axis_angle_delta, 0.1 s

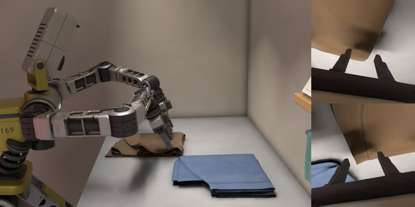R 520 -75 837, 44 -3 -90, 20 98 6, 68. L 562 105 837, 35 -14 -93, 25 97 -5, 56. Base. Camera 237 -1463 1350, 16 96 -24, 98 -18 -4

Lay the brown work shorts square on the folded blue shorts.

right position: 0.1 -0.1 -1.6; rotation: 0.55 -0.44 0.71 0.7
left position: 0.3 0.2 -1.7; rotation: -0.76 0.65 0.04 0.9
base: 0.0 0.0 0.0
